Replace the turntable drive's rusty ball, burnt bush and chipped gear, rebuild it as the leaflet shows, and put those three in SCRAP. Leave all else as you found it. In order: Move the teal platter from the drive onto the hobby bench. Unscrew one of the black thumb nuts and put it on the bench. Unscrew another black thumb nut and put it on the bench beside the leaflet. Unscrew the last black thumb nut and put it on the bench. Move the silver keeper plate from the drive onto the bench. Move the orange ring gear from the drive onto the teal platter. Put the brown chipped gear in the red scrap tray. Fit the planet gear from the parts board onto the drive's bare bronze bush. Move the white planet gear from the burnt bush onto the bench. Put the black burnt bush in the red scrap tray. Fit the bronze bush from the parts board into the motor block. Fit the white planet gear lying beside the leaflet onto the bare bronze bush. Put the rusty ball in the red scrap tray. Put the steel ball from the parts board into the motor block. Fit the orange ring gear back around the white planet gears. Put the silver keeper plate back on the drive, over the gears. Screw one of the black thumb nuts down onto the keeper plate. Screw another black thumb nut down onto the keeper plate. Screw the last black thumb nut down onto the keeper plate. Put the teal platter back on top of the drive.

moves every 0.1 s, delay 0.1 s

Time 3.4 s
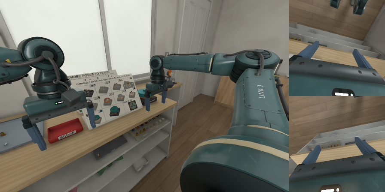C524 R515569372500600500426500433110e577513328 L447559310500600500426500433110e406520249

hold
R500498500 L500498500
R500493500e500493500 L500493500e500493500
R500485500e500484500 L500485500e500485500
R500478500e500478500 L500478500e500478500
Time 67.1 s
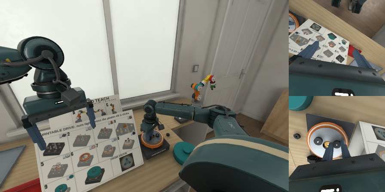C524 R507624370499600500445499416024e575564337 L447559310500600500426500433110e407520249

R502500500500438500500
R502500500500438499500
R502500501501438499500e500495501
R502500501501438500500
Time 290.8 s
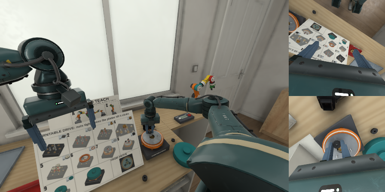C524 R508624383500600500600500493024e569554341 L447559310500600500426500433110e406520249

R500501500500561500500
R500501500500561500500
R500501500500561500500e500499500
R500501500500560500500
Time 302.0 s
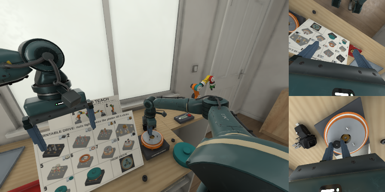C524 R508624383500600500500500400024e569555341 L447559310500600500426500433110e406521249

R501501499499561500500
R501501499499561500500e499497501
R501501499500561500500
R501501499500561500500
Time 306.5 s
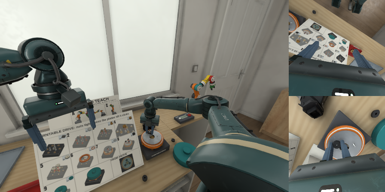C524 R508624383500600500589500454024e569555341 L447559310500600500426500433110e406520249

R501500500500561500500e500499500
R501500500500561500500
R501500500500561500500
R501500500500561500500
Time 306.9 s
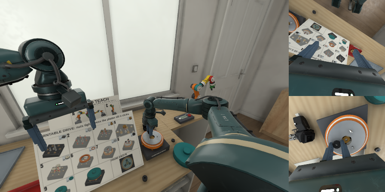C524 R508625383500600500532500405024e569555341 L448560310500600500425500433110e406521249

R501500499500561500500e501498500
R501500499500561500500
R501500499500561500500
R501500499500561500500
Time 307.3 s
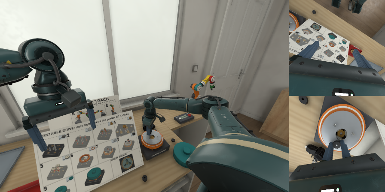C524 R508625383500600500439500421024e569555341 L447559310500600500426500433110e406520249

R501500499499561500500
R501500498499561500500e499498501
R501500498499561500500
R500500498500557500500
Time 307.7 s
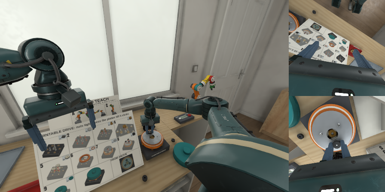C524 R508625383500600500400500496024e569555341 L447559310500600500426500433110e406520249

R500500498500537500500
hold
hold
R500500498499500500500
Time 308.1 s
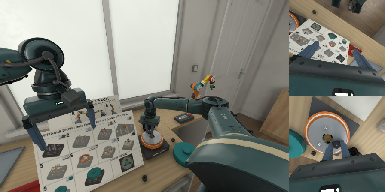C524 R508625383500600500408500539024e569555341 L447559310500600500426500433110e406520249

hold
hold
R500500500500500500500
hold
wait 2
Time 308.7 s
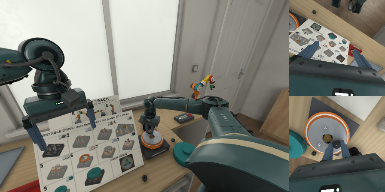C524 R508625383500600500408500540024e569555341 L447559310500600500426500433110e406520249

R500500499500475500512
R500500498500450500500
R500500498500439500500
R500500500500439500500
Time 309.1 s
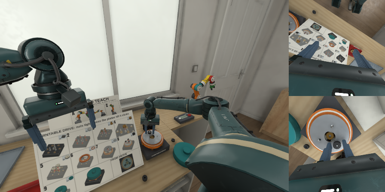C524 R508625382500600500401500485036e570555341 L447559310500600500426500433110e406520249

R500500501500439500500e500498500
R500500500500439500500
R500500500500439500500
R500500500500439499500
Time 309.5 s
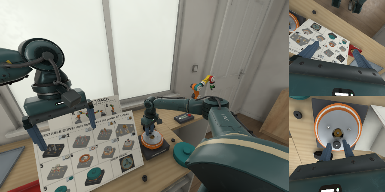C524 R508625383499600500448500415036e570555341 L447559310500600500426500433110e406521249

R500500500500439500500
R500500500500439500500e499497501
R500500500500439500500
R500499500500439500500
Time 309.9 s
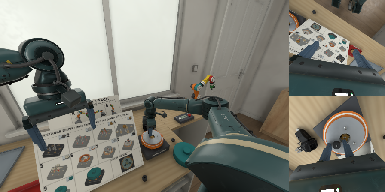C524 R508624383500600500532500405036e569555341 L447559310500600500426500433110e406520249

R500500500500439500500
R500500500500439500500
R500500500500439500500e500498500
R500500500500439500500
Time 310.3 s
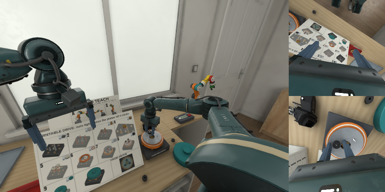C524 R509625383500600499593500463036e569555341 L447559310500600500426500433110e406520249

R500500500500439501500
R500501500500439500500
R500500500500439500500
R499500500500443500484e500498500
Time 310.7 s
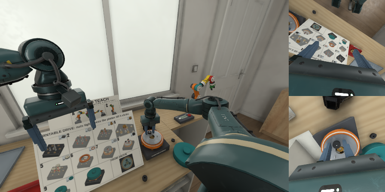C524 R508625383500600500588500548036e569555341 L447559310500600500426500433110e406521249

R500500500500464500500
R500500500500486500500
R500500500
hold
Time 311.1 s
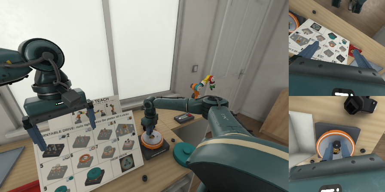C524 R508625383500600500568500573024e569555341 L447559310500600500426500433110e406521249

hold
R500500500500504501495
R500500500500524501500
R500500500500546500500
R500500500500558500500
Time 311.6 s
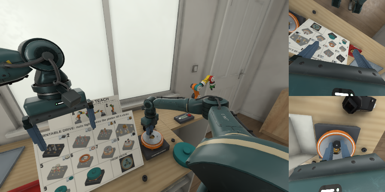C524 R508625383500600500582500557024e569555341 L447559310500600500426500433110e406521249

R500500500500561500500e499498501
R500500500500562500500
R500500500500561500500
R500500500500561500500
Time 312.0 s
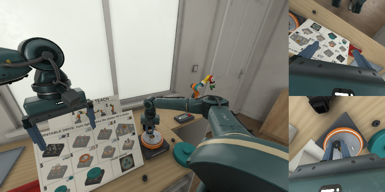C524 R508624383500600500596500473024e569555341 L447559310500600500426500433110e406520249

R500500500500561500500
R501500500500561500500e500499500
R501500500500561500500
R501500500500561500500
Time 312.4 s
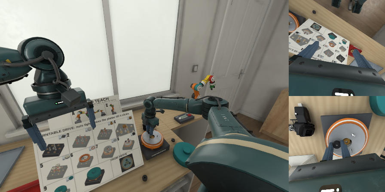C524 R508625383500600500552500414024e569555341 L448559310500600500426500433110e406520249

R501500499500561500500
R501500499500561500500e499499501
R501500499500561500500
R501500499499561500500
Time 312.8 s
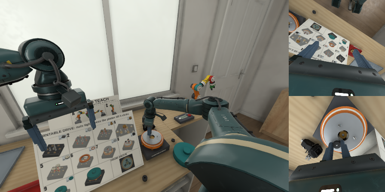C524 R508625383500600500468500405024e569555341 L448560310500600500426500433110e406521249

R501500499499561500500
R501500499499561500500
R501500499500561500500e501497500
R500500499500561500500
